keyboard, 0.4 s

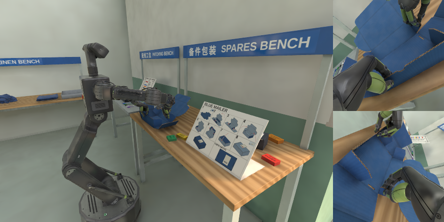R 0 471 1285, 25 95 19, -50 -4 87, 0, tips 16 41 124, 26 52 124, 8 53 125, -10 40 59, -21 39 54. L -205 482 1373, 6 100 4, -85 7 -52, 0, tips 14 -38 124, 22 -49 125, 6 -50 123, -10 -43 56, -22 -41 51. Base. Camera 543, -1 31 95, 100 3 0

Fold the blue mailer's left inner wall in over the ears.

R> a24 f20 s13 i4 l6 ring 0 0 -1 little 0 1 -1
